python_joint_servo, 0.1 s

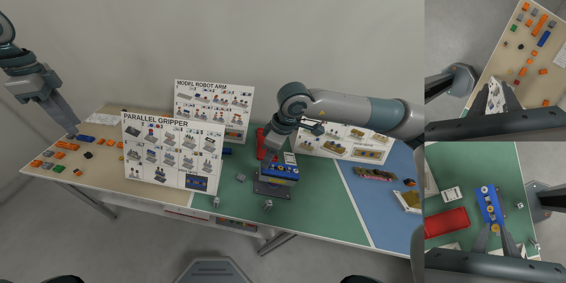R joints 85 47 -81 129 -90 96 -152, 470 -204 156, 0 -1 -100, -80 60 0, 31. L joints 116 70 -96 110 -75 104 -24, 501 439 306, 0 0 -100, 91 42 0, 37. Torso joints 729. Base. Head 0 46. Camera 136 1 613, 69 0 -72, 0 -100 0
right.servo_j([1.486, 0.818, -1.420, 2.249, -1.563, 1.681, -2.647])
right.gripper.move(0.031)
left.servo_j([2.025, 1.219, -1.676, 1.918, -1.312, 1.812, -0.415])
left.gripper.move(0.037)
torso.move(0.729)
base.move(0.000, 0.000, 0.000)
head.move(0.000, 0.801)

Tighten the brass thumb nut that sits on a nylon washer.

right.servo_j([1.485, 0.816, -1.421, 2.248, -1.563, 1.681, -2.646])
right.gripper.move(0.000)
